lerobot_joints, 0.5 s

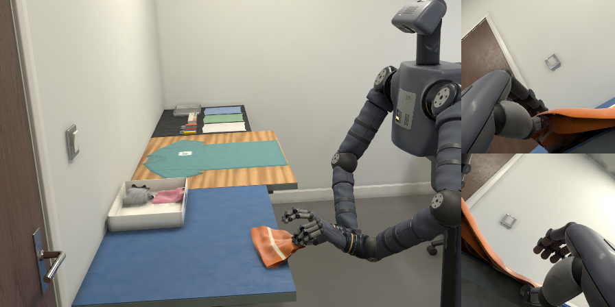R joints 32 6 -102 59 -82 -95 130, 512 19 24, 98 7 -17, 17 1 98, 50, tips 15 14 124, 21 79 125, 4 79 126, -13 79 122, -28 82 109. L joints 30 46 -89 93 -87 -74 137, 525 189 63, 93 -15 -34, -34 6 -94, 0, tips 15 -37 125, 20 -52 126, 4 -51 126, -12 -47 122, -28 -49 109. Torso joints 735. Base. Camera 863 1680 748, -10 -96 -26, -99 12 -6
{"right_j1.pos": 32.2, "right_j2.pos": 6.1, "right_j3.pos": -102.3, "right_j4.pos": 59.4, "right_j5.pos": -81.6, "right_j6.pos": -94.7, "right_j7.pos": 129.5, "right_grip.pos": 52, "right_thumb_x.pos": 15.0, "right_thumb_y.pos": 14.1, "right_thumb_z.pos": 124.3, "right_index_x.pos": 21.0, "right_index_y.pos": 79.2, "right_index_z.pos": 125.3, "right_middle_x.pos": 4.0, "right_middle_y.pos": 78.9, "right_middle_z.pos": 125.7, "right_ring_x.pos": -12.9, "right_ring_y.pos": 79.4, "right_ring_z.pos": 121.7, "right_little_x.pos": -27.5, "right_little_y.pos": 82.0, "right_little_z.pos": 109.2, "left_j1.pos": 30.3, "left_j2.pos": 46.3, "left_j3.pos": -89.2, "left_j4.pos": 92.8, "left_j5.pos": -86.5, "left_j6.pos": -74.0, "left_j7.pos": 136.6, "left_grip.pos": 0, "left_thumb_x.pos": 14.6, "left_thumb_y.pos": -37.5, "left_thumb_z.pos": 125.4, "left_index_x.pos": 20.5, "left_index_y.pos": -51.8, "left_index_z.pos": 126.1, "left_middle_x.pos": 4.2, "left_middle_y.pos": -51.3, "left_middle_z.pos": 126.3, "left_ring_x.pos": -12.3, "left_ring_y.pos": -47.3, "left_ring_z.pos": 121.6, "left_little_x.pos": -27.5, "left_little_y.pos": -48.9, "left_little_z.pos": 109.4, "t1.pos": 735.3, "forward.pos": 0.0, "left.pos": 0.0, "turn_left.pos": 0.0}

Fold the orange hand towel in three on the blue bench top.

{"right_j1.pos": 31.8, "right_j2.pos": 5.3, "right_j3.pos": -102.2, "right_j4.pos": 57.8, "right_j5.pos": -81.7, "right_j6.pos": -94.9, "right_j7.pos": 130.3, "right_grip.pos": 40, "right_thumb_x.pos": 15.0, "right_thumb_y.pos": 20.1, "right_thumb_z.pos": 124.3, "right_index_x.pos": 21.0, "right_index_y.pos": 73.3, "right_index_z.pos": 125.3, "right_middle_x.pos": 4.0, "right_middle_y.pos": 71.9, "right_middle_z.pos": 125.7, "right_ring_x.pos": -12.9, "right_ring_y.pos": 73.5, "right_ring_z.pos": 121.7, "right_little_x.pos": -27.5, "right_little_y.pos": 77.0, "right_little_z.pos": 109.3, "left_j1.pos": 29.4, "left_j2.pos": 44.4, "left_j3.pos": -89.5, "left_j4.pos": 88.5, "left_j5.pos": -89.2, "left_j6.pos": -76.3, "left_j7.pos": 139.5, "left_grip.pos": 0, "left_thumb_x.pos": 17.0, "left_thumb_y.pos": -59.6, "left_thumb_z.pos": 116.8, "left_index_x.pos": 19.7, "left_index_y.pos": -38.2, "left_index_z.pos": 120.7, "left_middle_x.pos": 4.7, "left_middle_y.pos": -44.7, "left_middle_z.pos": 123.3, "left_ring_x.pos": -12.2, "left_ring_y.pos": -47.8, "left_ring_z.pos": 121.5, "left_little_x.pos": -27.5, "left_little_y.pos": -49.6, "left_little_z.pos": 109.3, "t1.pos": 735.2, "forward.pos": -0.2, "left.pos": 0.0, "turn_left.pos": 0.0}
